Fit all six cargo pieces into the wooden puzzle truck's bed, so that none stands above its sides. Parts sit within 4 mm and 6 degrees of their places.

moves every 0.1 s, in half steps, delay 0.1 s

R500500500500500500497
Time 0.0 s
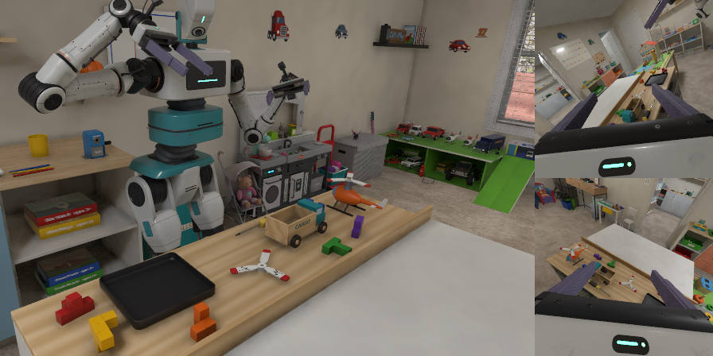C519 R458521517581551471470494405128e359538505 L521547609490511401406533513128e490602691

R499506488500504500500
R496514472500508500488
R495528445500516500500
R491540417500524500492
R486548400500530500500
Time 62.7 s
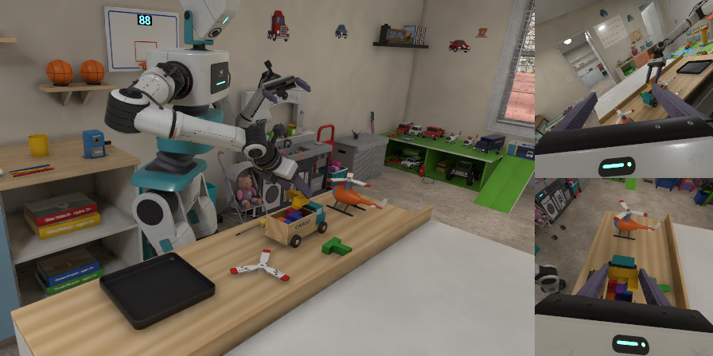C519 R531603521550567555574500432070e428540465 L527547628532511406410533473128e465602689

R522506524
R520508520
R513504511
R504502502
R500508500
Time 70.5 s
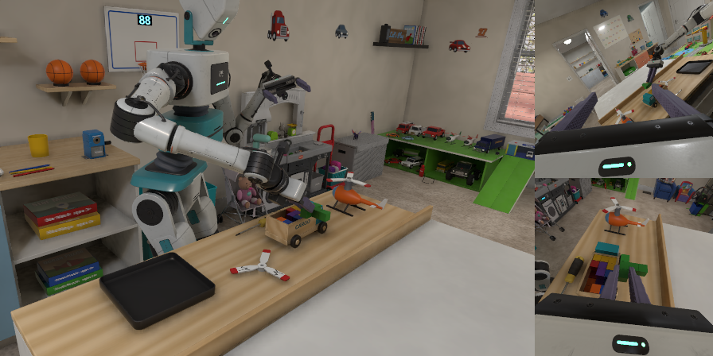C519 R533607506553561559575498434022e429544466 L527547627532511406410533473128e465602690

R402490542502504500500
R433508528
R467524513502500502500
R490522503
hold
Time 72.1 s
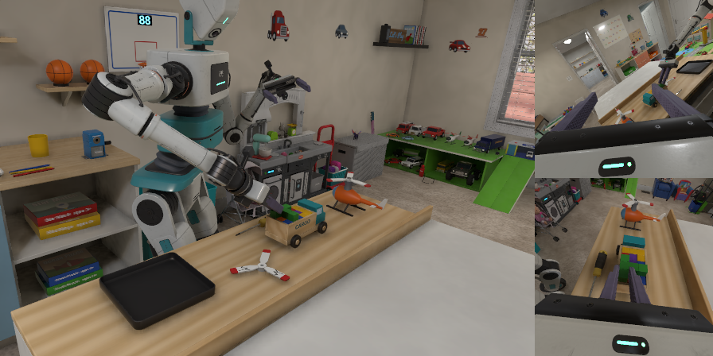C519 R515614513554560558574499432022e417532466 L527547628532511406410533473128e465602690

R500506500
R500514500
R500516500
R500510500
R500506500
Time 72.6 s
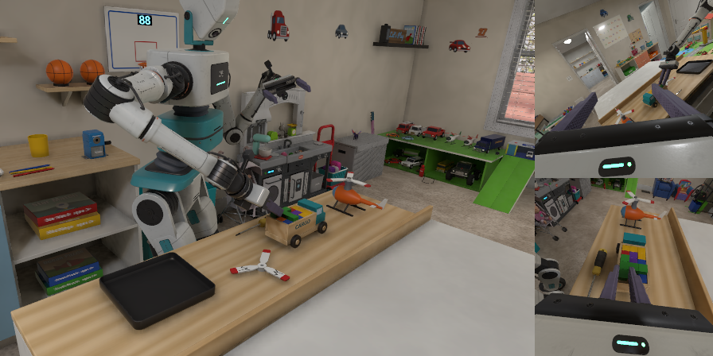C519 R515617513554560558574499432022e417533465 L527547627532511406410533473128e465602690

R500502500500500500510
R500500500500500500508
hold
hold
hold
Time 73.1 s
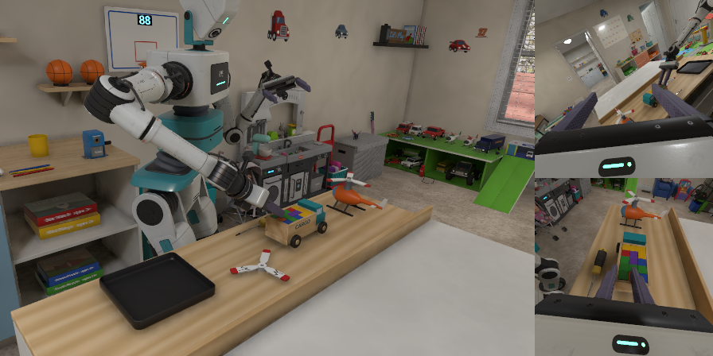C519 R515617513554561558574499432030e418533465 L527547628532511406410533473128e465602690

hold
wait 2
R500486500
R496468498500500500515
R481450492
R459442484498500502538
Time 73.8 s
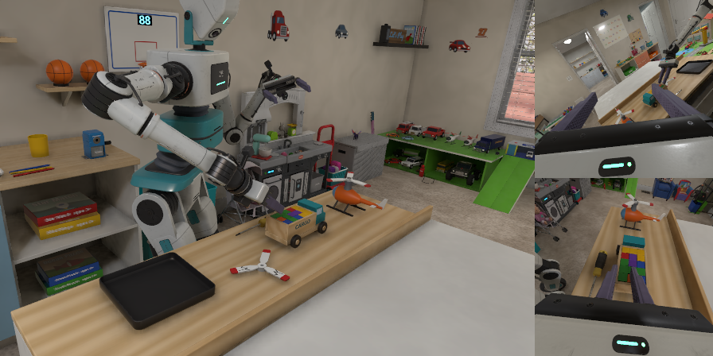C519 R514613513554561558574499432030e416531466 L527547627532511406410533473128e465602690

R436444474e440434521
R419452467500500502532
R415460465
R420466469500500502500
R442474477
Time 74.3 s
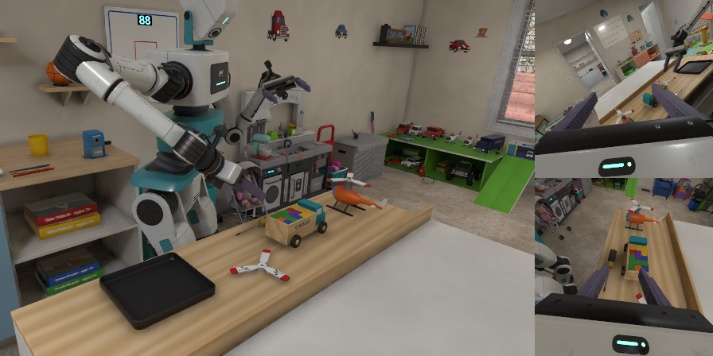C519 R493598504554562557573499431070e398511474 L527547627532511406410533473128e465602690

R463484485
R483494492
hold
hold
hold
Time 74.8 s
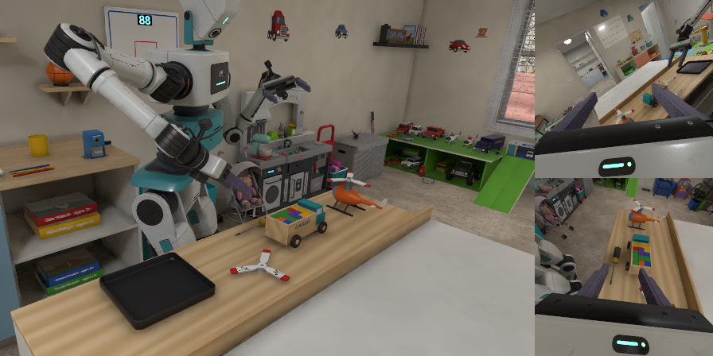C519 R488596502554562557573499432070e394508477 L527547628532511406410533473128e465602690

hold
hold
hold
hold
hold
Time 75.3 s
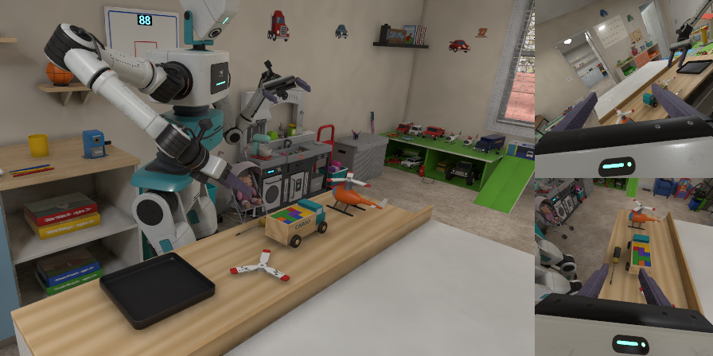C519 R488596502553563557573499432070e394508477 L527547628532511406410533473128e465602690

done
